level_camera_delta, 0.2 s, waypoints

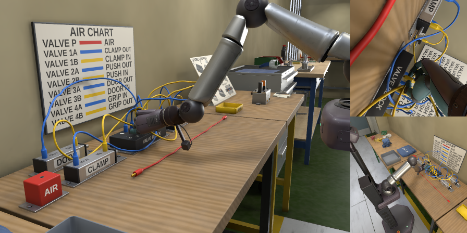R -128 303 1056, -36 33 87, -91 8 -41, 1, tips 16 36 106, 18 59 108, 7 45 63, -10 43 56, -22 42 51. Base. Camera 366, 0 24 97, 100 2 0

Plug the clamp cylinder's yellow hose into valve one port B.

R505518502500500498499t505524482i507473479m500500500r500500500l500500500 B500500500
